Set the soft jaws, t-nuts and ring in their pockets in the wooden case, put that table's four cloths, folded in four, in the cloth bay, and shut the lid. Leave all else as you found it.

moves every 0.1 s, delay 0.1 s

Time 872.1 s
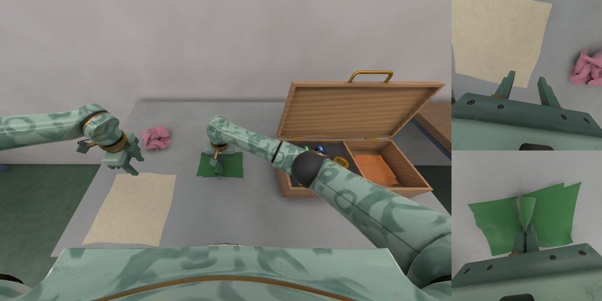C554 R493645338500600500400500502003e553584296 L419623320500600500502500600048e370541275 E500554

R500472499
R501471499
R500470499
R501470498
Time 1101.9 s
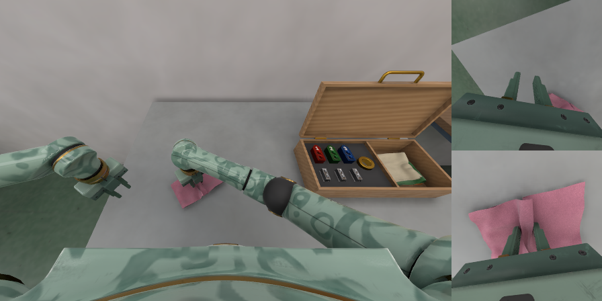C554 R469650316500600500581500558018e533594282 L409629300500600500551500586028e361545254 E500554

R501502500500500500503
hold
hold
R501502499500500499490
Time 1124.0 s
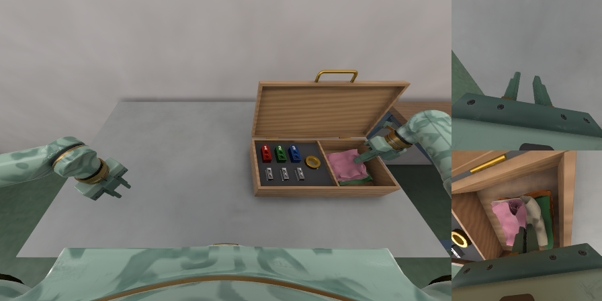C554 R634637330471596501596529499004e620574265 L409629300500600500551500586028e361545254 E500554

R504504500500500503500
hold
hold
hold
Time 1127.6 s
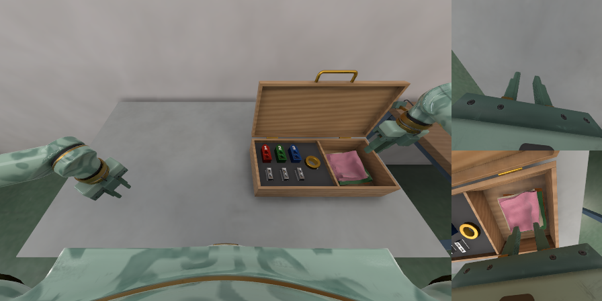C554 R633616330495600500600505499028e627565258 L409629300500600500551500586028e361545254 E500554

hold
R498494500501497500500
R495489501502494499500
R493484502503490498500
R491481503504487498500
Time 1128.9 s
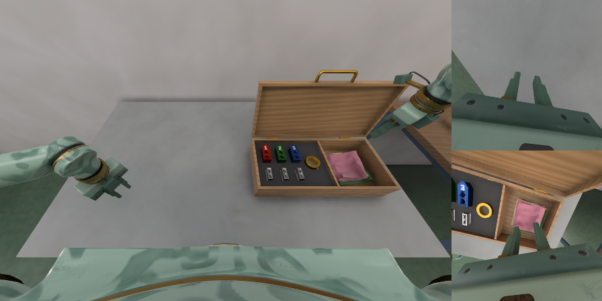C554 R622593334498599516586493551028e630558256 L409629300500600500551500586028e361545254 E500554

R486477509507483500500e497503506
R486478511508483502500
R485479513508483503500
R485479514508484503500
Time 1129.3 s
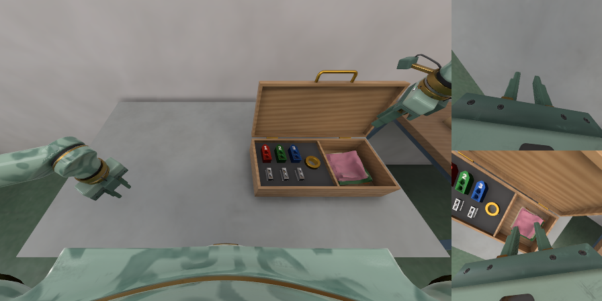C554 R617584338494597524572488568031e629559258 L409629300500600500551500586028e361545254 E500554

R484480515508483503500
R484480515508483503500
R484480514508483503500
R484479514508483504500
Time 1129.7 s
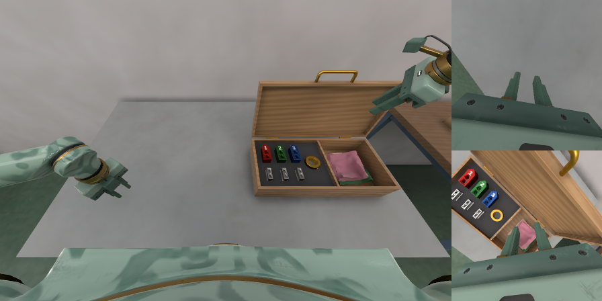C554 R610575345481593533551481584031e626560265 L409629300500600500551500586028e361545254 E500554

R485479514508484504500
R484480514508484503500
R484481514509483503500
R485482515509484503500e486502520
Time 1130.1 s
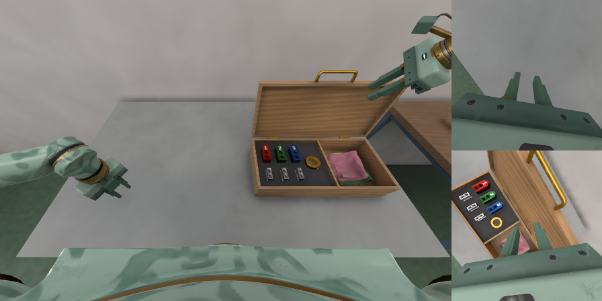C554 R603566351468587537531473591031e622560272 L409629300500600500551500586028e361545254 E500554

R487485517507487502500e484500522
R488488519505489501500
R489491521505490500500
R490494521505491500500
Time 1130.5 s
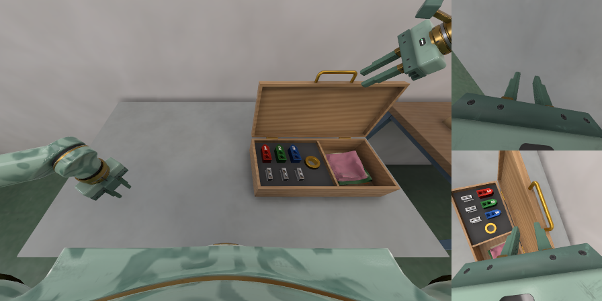C554 R598561359458583538514465593031e615559282 L409629300500600500551500586028e361545254 E500554

R492495520504493500500
R493496518504494500500
R494496515504495499500
R495497512503497499500
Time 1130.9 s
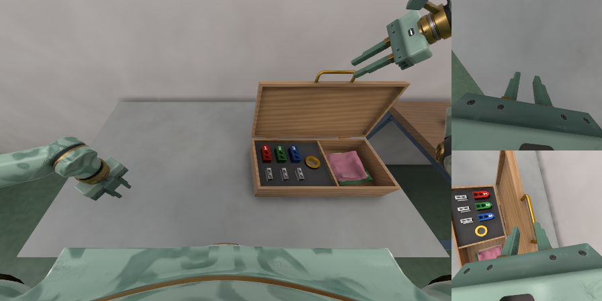C554 R595560366454581537504460592031e610557288 L409629300500600500551500586028e361545254 E500554

R497498506501499500500
R499499502
hold
hold
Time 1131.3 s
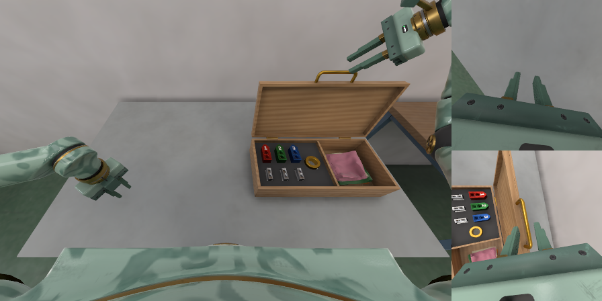C554 R594559370453580538501458591031e607556291 L409629300500600500551500586028e361545254 E500554

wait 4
R498503500
R496507501500500500496
R494509502
R494509503
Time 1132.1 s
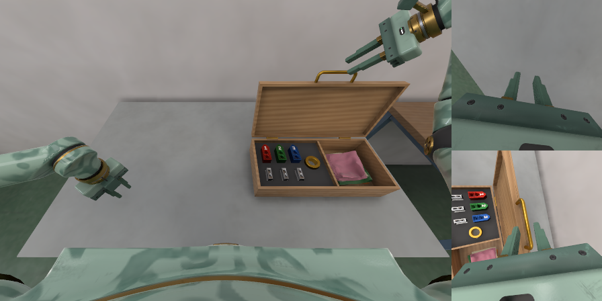C554 R593561370453580538502458591027e607558291 L409629300500600500551500586028e361545254 E500554

R494509503
R494508503
R495507503
R496507503501500500497
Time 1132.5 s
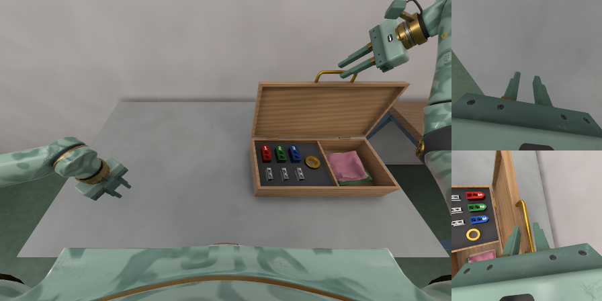C554 R590565372453580538501458591027e605560291 L409629300500600500551500586028e361545254 E500554

R497506503
R497505502
hold
R499501500
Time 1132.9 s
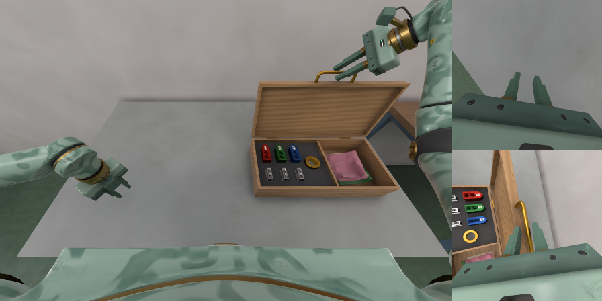C554 R589567373453580538501457590024e604561291 L409629300500600500551500586028e361545254 E500554

hold
hold
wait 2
R500499499500500500494
hold
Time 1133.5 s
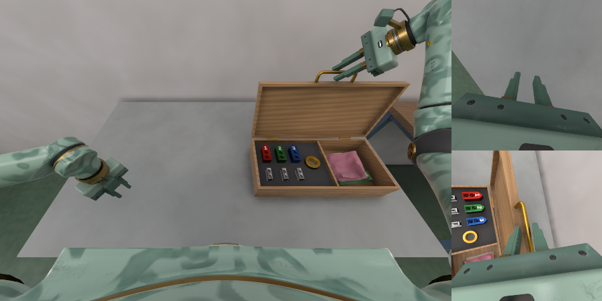C554 R589567373453580538501457590022e604562291 L409629300500600500551500586028e361545254 E500554

R500499500500500500494
hold
R500500499500500500497
hold
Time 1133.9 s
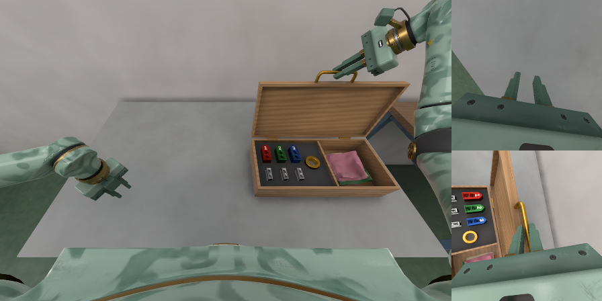C554 R589567373453580538502457590010e604561291 L409629300500600500551500586028e361545254 E500554

R500500499500499499497
hold
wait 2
R500500496
R500499493e501505497
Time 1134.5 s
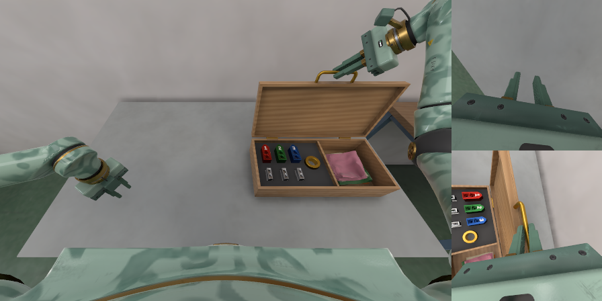C554 R589567373453580539501457590010e605562291 L409629300500600500551500586028e361545254 E500554

R500499490
R500499487501499500500
R500499483
R500500480501499499500
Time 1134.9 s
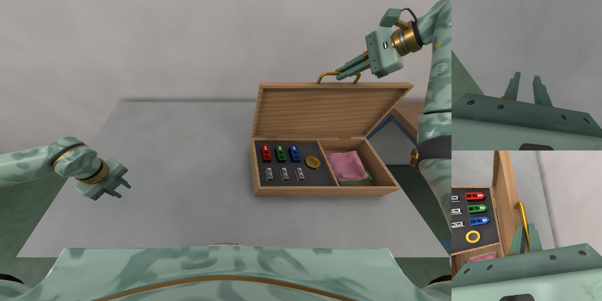C554 R589566368453579540502456590010e607565287 L409629300500600500551500586028e361545254 E500554

R500500478501499499500
R499501476501499499500
R499502476501499499500
R499503476501498499500
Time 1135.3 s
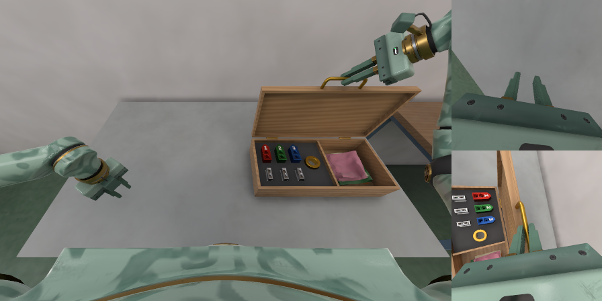C554 R588565358454578543502453588010e613568279 L409629300500600500551500586028e361545254 E500554

R499504476501498499500e510509481
R499505476
R499506477501499499500
R499507477
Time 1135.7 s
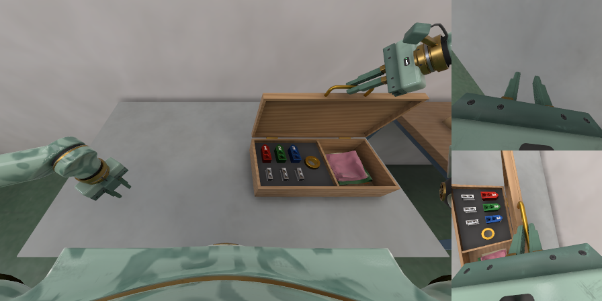C554 R588566350454577544502451587010e617571273 L409629300500600500551500586028e361545254 E500554

R499508477501499499500
R499509478501499499500
R499510479501498500500e503512480
R499511479501498500500e501513481
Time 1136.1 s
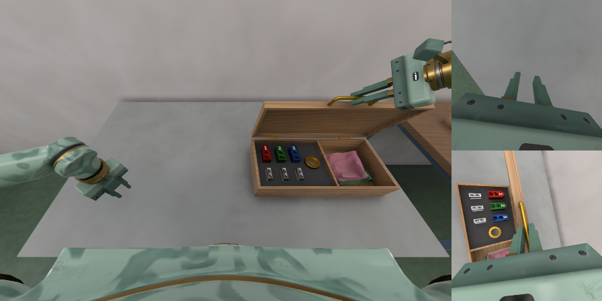C554 R589569339454575547502448585010e621576261 L409629300500600500551500586028e361545255 E500554

R499512480501499499500e501513480
R499512480501499499500e500513480
R499513480501499499500e498514480
R499514481501499499500e496514480
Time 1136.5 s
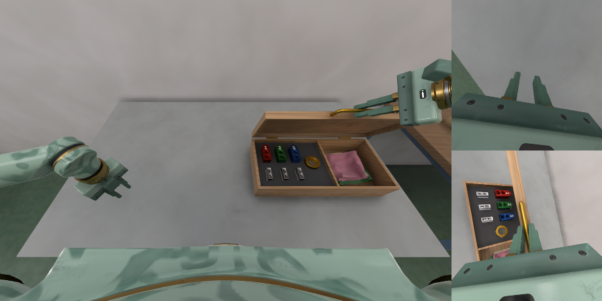C554 R588572330454574549502446584010e620582252 L409629300500600500551500586028e361545254 E500554

R499514481501499499500e494515480
R499515482501499499500
R498515482501499500500
R498516483501499500500
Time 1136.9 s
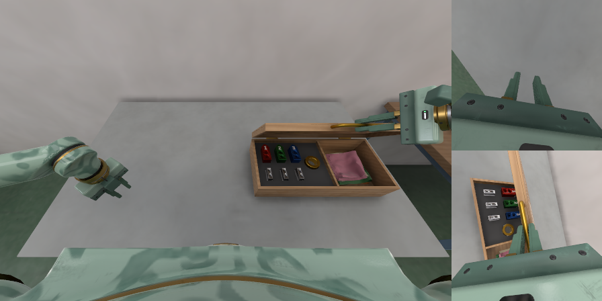C554 R588577323454573551502444583010e618587245 L409629300500600500551500586028e361545255 E500554

R498516483501499499500
R499517484502499499500
R498517485
R498518485501499500500e481519484
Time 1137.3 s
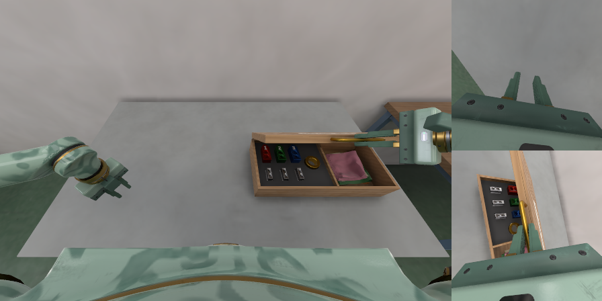C554 R588584314454572553502442581010e612595234 L409629300500600500551500586028e361545255 E500554

R498518486502499500500
R498519487
R498519487502499499500
R498520488
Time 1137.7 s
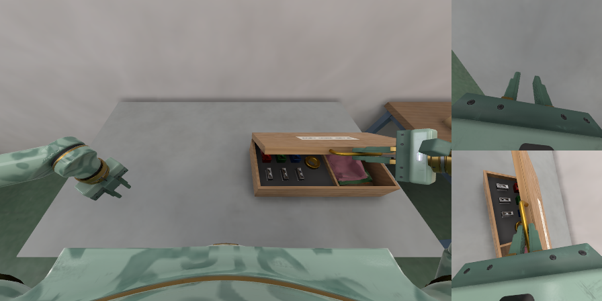C554 R588591308454570554502439580010e603602227 L409629300500600500551500586028e361545255 E500554

R498520489502499500500
R498520489502499500500
R499520490e471514490
R499521491502499499500e470513492
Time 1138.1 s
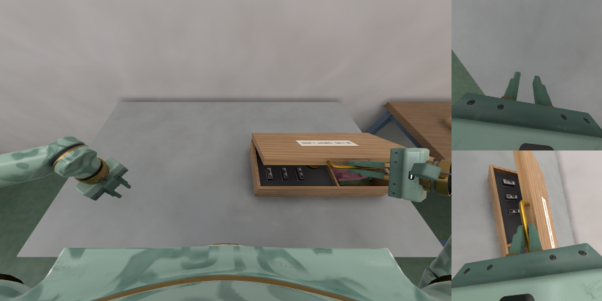C554 R588599302454569556502438578010e592608221 L409629300500600500551500586028e361545254 E500554

R499521492e470513492
R499522492502499500500e471511493
R499522493502500500500
R499522494502500500500
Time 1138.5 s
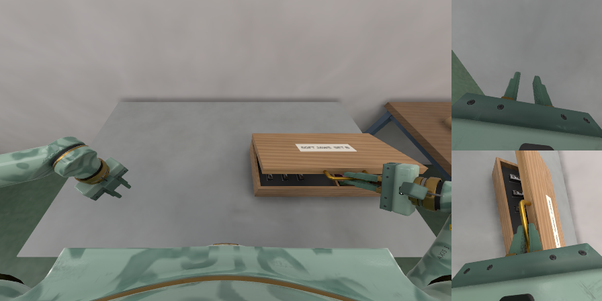C554 R588608298454567558502435576010e580612218 L409629300500600500551500586028e361545254 E500554

R499521496502499499500
R499519497502499499500
R499517498
R500514499501500500500
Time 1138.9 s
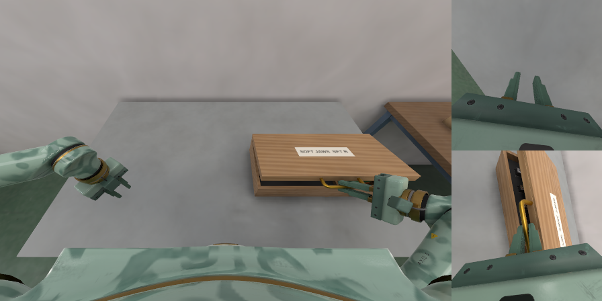C554 R588616296454566559501434575010e570614217 L409629300500600500551500586028e361545255 E500554

R500510500
R500507501e489502505
Re492502505
R499501502
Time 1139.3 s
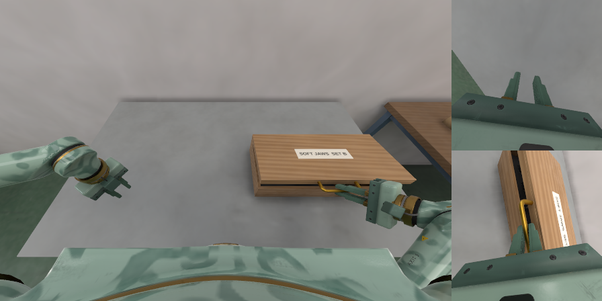C554 R588620295454566560501433574010e566615218 L409629300500600500551500586028e361545255 E500554

hold
hold
R500502502
R500505501502500499500
R500507500
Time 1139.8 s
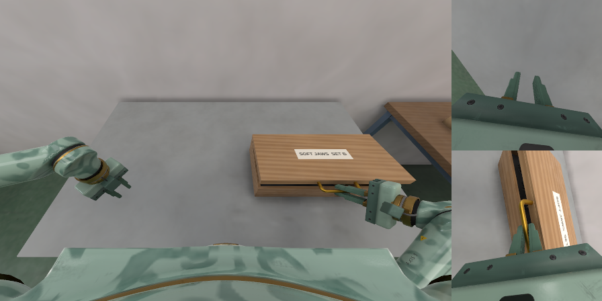C554 R588620295454566560501433575010e566615218 L409629300500600500551500586028e361545255 E500554

R500509500
R500509500501499500500
R500508500
R500507500
